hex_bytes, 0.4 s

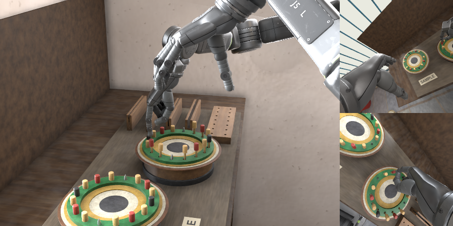R 3 452 1013, 38 92 1, -92 38 4, 0, tips 33 78 94, 29 110 122, 5 40 64, -10 37 59, -22 37 55. L 44 226 681, 0 100 0, 98 0 -21, 96, tips 15 12 123, 21 -106 124, 4 -106 125, -13 -107 122, -28 -104 102. Base. Camera 620, 0 39 92, 100 0 0

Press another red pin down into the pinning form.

8248118DB800800800FFF8008008008008008008008008008008008008008008008017FF800800800800000800800800800800800800800800800800800800800800800800800
